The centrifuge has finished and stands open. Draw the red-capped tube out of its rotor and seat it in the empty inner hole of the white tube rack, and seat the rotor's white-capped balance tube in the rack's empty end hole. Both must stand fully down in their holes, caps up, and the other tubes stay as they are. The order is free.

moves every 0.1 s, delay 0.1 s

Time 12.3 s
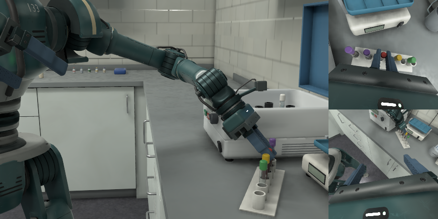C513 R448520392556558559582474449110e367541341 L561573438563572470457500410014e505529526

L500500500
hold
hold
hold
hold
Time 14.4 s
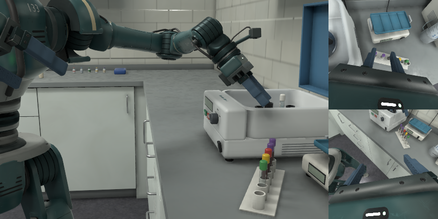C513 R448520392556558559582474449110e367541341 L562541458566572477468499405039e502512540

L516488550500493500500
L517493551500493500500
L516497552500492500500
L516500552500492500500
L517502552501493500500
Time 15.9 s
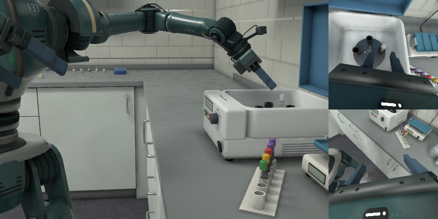C513 R448520392556558559582474449110e367541341 L579542504569572491487500401039e485494558

hold
L505506499
L512513498
L518520497
L520522497
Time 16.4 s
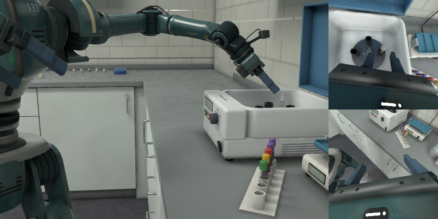C513 R448520392556558559582474449110e367541341 L583547503569572491487500401039e488497555

L516518498
L512513499500500500470
L507507499
L503504499
hold
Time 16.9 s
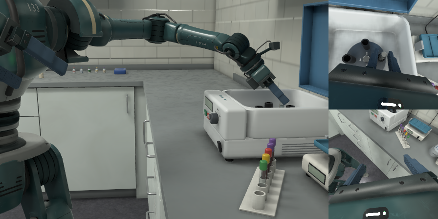C513 R448520392556558559582474449110e367541341 L589554502569572491487500401017e492502552

hold
hold
L500491500
L500482500500500500494
L500474500
L499471499
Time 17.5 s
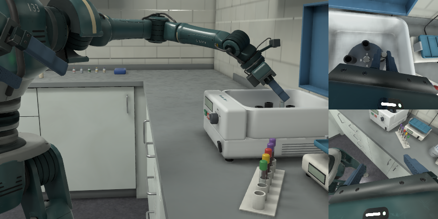C513 R448520392556558559582474449110e367541341 L589549502569572491487500401015e492501553

L498465495
L495461488
L489465474500502499500
L483476461500504499500
L480488452500505500500
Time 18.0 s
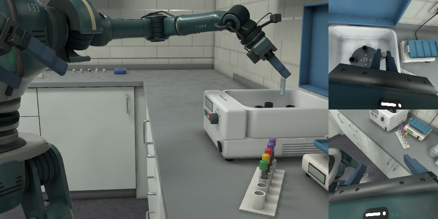C513 R448520392556558559582474449110e367541341 L585531495569572490485500401015e494502551

L480496450500506500500
L479501449500507500500
L478503449500507500500
L478505449500507500500
L479507450500507500500
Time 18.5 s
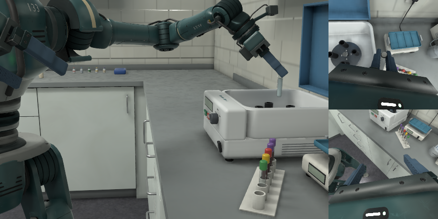C513 R448520392556558559582474449110e367541341 L574530468567572482474500403015e502510540

L479508450500507500500
L479509450500507500500e514513471
L479511450500507500500
L479511450500507500500
L478512451500507501500
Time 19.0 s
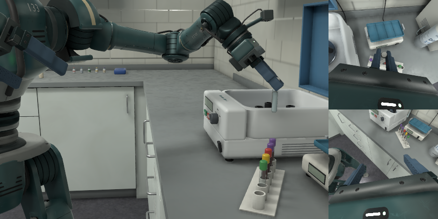C513 R448520392556558559582474449110e367541341 L563535441565572474462500407015e510518523

L479512451499507500500
L479514452500507500500
L480516453500506500500
L483517461500504500500
L488518471
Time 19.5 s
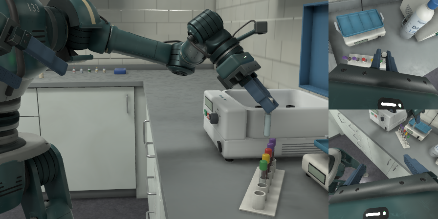C513 R448520392556558559582474449110e367541341 L553542416561572467452500412015e512525505

L493515483
L497511492
L498506498
L499503499
L500501500
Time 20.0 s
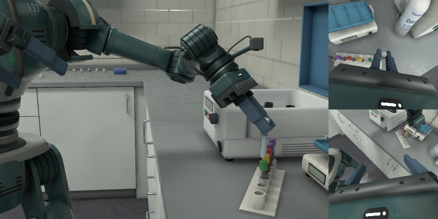C513 R448520392556558559582474449110e367541341 L550548410561572466451500413015e512528501

hold
hold
hold
L500506500
L500513500
L499521501500500501500
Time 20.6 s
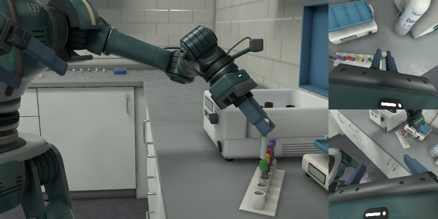C513 R448520392556558559582474449110e367541341 L550550410561572466451500413015e511529501

L499525501
L500525501
L500522500
L500516500
L499512500
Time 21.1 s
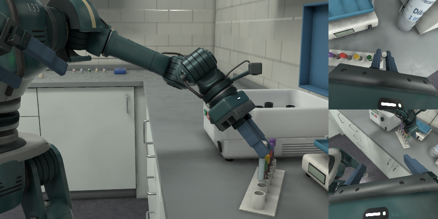C513 R448520392556558559582474449110e367541341 L550562410560573466451500413015e510533502

L500506500
hold
hold
L500500500
L500501500
L500503500499501500500
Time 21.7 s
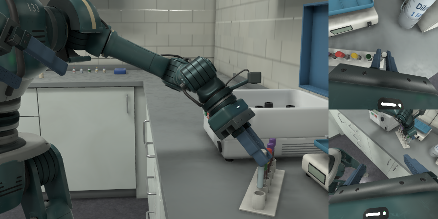C513 R448520392556558559582474449110e367541341 L550564410560572466451500413015e509534503

L499505499
L500505500
L500505500
L500506500
L500506500
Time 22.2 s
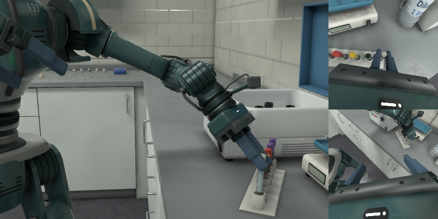C513 R448520392556558559582474449110e367541341 L550567410560572465450499413015e509535503

L500506500
L500506500
L500506500
L500506500e501499500
L499506500
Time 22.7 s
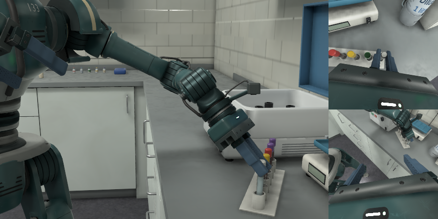C513 R448520392556558559582474449110e367541341 L550570410560572465450499413015e508536503

L500505500
L500505500
L500506500
L500506500
L500506500
